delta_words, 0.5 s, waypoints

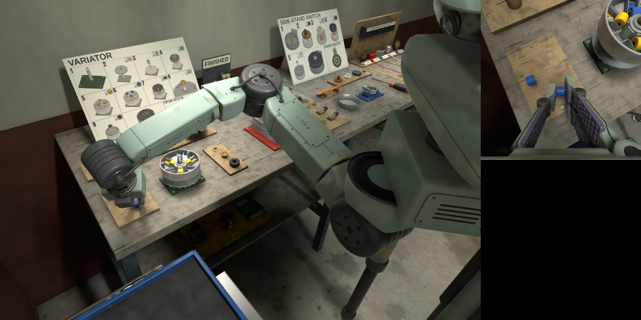R -257 568 555, -8 87 48, 99 0 17, 13. Base. Camera 1449, 1 62 79, 100 -2 0

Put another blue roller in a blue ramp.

R right 9 up 67 away 9 tipnear 1 ccw 17 close 5 B500500500
